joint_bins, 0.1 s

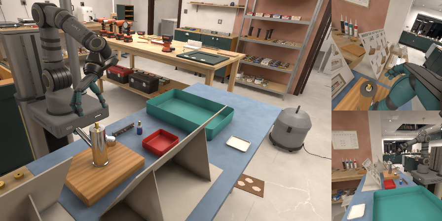R joints -1 -6 3 117 -49 60 132, 456 -92 233, 47 -4 -88, -10 -100 0, 70, tips 13 -2 105, 20 80 106, 6 81 105. Torso joints 548. Base. Camera 991 -430 560, -52 72 -47, 79 61 6

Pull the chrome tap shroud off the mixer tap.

128 128 128 128 128 128 128 222 128 128 128 128 128 128 128 128 128 128 128 128 128
